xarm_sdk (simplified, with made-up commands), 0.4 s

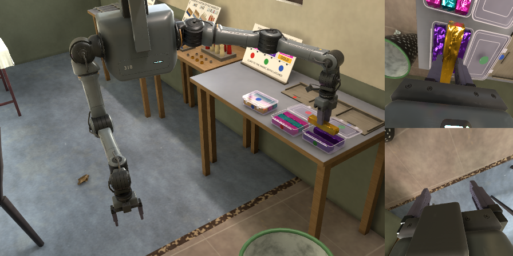R 474 -210 692, 0 0 -100, 0 -100 0, 94. L 415 715 914, 0 0 -100, -27 96 0, 31. Base. Camera 1672 -225 1857, -81 22 -54, 30 95 -6
right.set_servo_cartesian([474.1, -209.7, 691.9, -180.0, 0.0, 0.0])
right.set_gripper_position(850)
left.set_servo_cartesian([414.6, 714.9, 913.7, -180.0, -0.1, -164.1])
left.set_gripper_position(283)
base.move(0.0, 0.0, 0.0)

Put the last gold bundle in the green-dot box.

right.set_servo_cartesian([474.0, -209.6, 691.8, -180.0, 0.0, 0.0])
left.set_servo_cartesian([421.0, 717.5, 876.9, -180.0, -0.1, -164.2])
left.set_gripper_position(250)
